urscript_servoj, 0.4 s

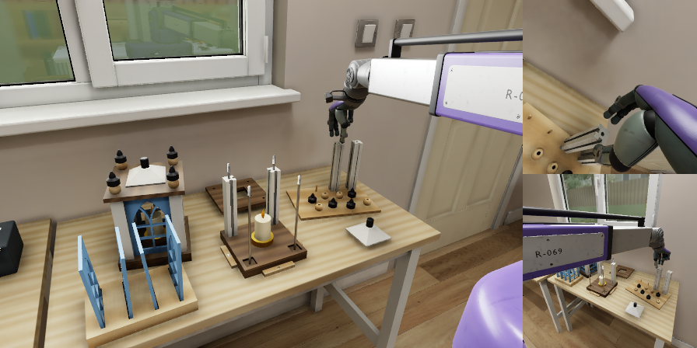R joints 12 83 206 -5 -47 -1, 824 -165 203, -3 -9 -100, 98 -19 -1, 42, tips 15 19 122, 24 76 123, 6 76 123, -9 32 78, -18 32 70. Torso joints 708. Base. Camera 20 427 550, 82 -35 -44, -38 -92 1
servoj([0.2098, 1.4508, 0.206, -0.0822, -0.8120, -0.0157])
rq_move(141)
set_thumb([0.015, 0.019, 0.122])
set_index([0.024, 0.076, 0.123])
set_middle([0.006, 0.076, 0.123])
set_ring([-0.009, 0.032, 0.078])
set_little([-0.018, 0.032, 0.070])
set_torso([0.708])
set_base([0.000, 0.000, 0.0000])

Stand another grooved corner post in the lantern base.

servoj([0.2167, 1.4387, 0.212, -0.1043, -0.7953, 0.0029])
set_little([-0.018, 0.033, 0.070])
set_base([0.000, 0.000, -0.0001])
